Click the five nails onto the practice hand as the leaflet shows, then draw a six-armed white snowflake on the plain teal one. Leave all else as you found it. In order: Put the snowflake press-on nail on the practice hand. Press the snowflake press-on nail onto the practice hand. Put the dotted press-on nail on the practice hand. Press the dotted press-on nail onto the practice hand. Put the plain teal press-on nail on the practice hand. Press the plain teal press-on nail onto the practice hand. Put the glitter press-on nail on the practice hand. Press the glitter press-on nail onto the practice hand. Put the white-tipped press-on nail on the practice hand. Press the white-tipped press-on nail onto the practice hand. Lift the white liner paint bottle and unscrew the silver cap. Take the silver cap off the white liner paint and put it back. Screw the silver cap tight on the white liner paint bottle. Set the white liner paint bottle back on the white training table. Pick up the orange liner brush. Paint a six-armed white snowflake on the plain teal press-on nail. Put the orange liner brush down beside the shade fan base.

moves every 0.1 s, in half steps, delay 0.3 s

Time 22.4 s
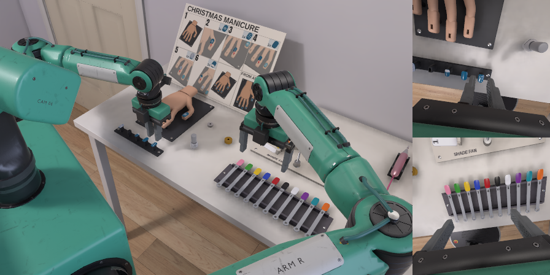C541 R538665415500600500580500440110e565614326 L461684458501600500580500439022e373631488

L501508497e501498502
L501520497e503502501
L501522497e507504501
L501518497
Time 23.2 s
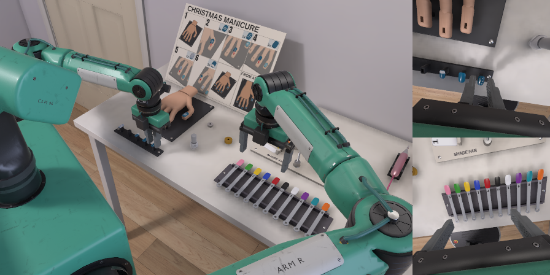C541 R538665415500600500580500440110e565615326 L461689457500600500580499439022e373632488

L501498497500500500496
L501498497500500500497
L499498498
L499498498500500500497
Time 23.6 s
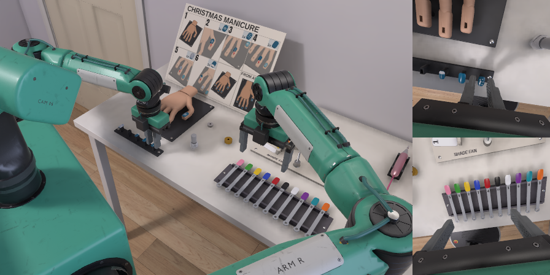C541 R538665415500600500580500440110e565615326 L461689457501600500580499439019e373632488

hold
L501498497500500500497
hold
L499496498
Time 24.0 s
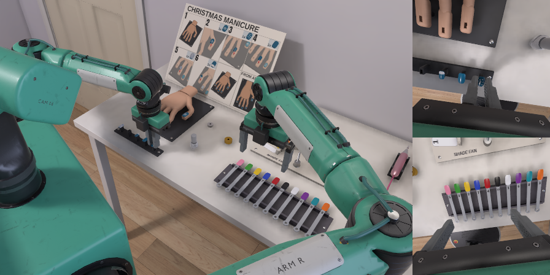C541 R538665415500600500580500440110e565615326 L461689457501600500580499439013e373632488

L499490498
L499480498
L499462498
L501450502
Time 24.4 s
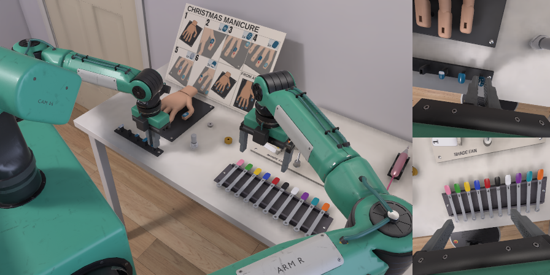C541 R538665415500600500580500440110e565615326 L461689457501600500580499439012e373632488

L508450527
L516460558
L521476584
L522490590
